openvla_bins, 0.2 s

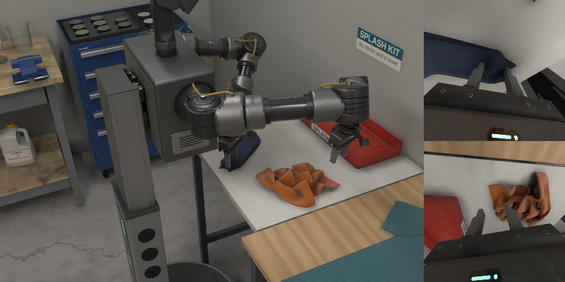R 436 53 1712, -6 75 66, -76 40 -52, 44. L 75 77 1909, 5 83 56, -50 50 -70, 44. Base. Camera 1990, -5 -83 -56

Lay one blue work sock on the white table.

128 128 128 128 128 128 103 128 131 130 128 128 128 103 128 128 128
